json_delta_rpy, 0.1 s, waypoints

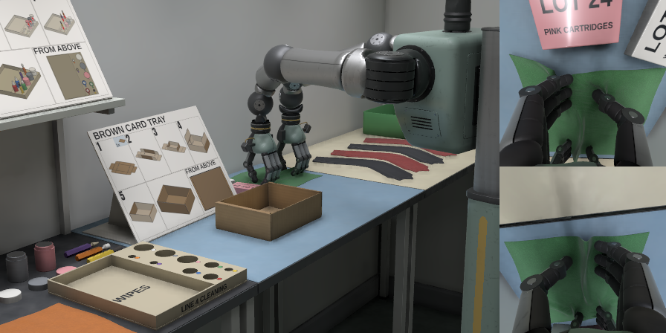R 690 -77 18, 1 0 -100, -99 -17 -1, 34, tips 0 -25 145, 23 26 146, 0 26 147, -23 26 147. L 659 82 18, -1 0 -100, 99 17 -1, 31, tips 0 24 145, 23 -23 147, 0 -24 147, -23 -24 147. Base. Camera -1010 1658 646, 71 -65 -25, -68 -74 -1

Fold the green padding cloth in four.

{"right": {"position": {"x": -0.4, "y": 0.5, "z": -3.4}, "rotation": {"roll": 0.0, "pitch": 0.0, "yaw": 0.1}, "grip": 0.26, "thumb": {"thumb_x": 0.0, "thumb_y": -0.7, "thumb_z": 0.4}, "index": {"index_x": 0.0, "index_y": -1.6, "index_z": 0.6}, "middle": {"middle_x": 0.0, "middle_y": -1.5, "middle_z": 0.5}, "ring": {"ring_x": 0.0, "ring_y": 0.0, "ring_z": 1.4}}, "left": {"position": {"x": -0.4, "y": -0.1, "z": -3.8}, "rotation": {"roll": 0.0, "pitch": -0.1, "yaw": -0.2}, "grip": 0.27, "thumb": {"thumb_x": 0.0, "thumb_y": 3.8, "thumb_z": 0.9}, "index": {"index_x": 0.0, "index_y": -3.6, "index_z": 0.8}, "middle": {"middle_x": 0.0, "middle_y": -0.2, "middle_z": 1.1}, "ring": {"ring_x": 0.0, "ring_y": -0.9, "ring_z": 1.1}}, "base": {"forward": 0.5, "left": -0.9, "turn_left": -0.1}}
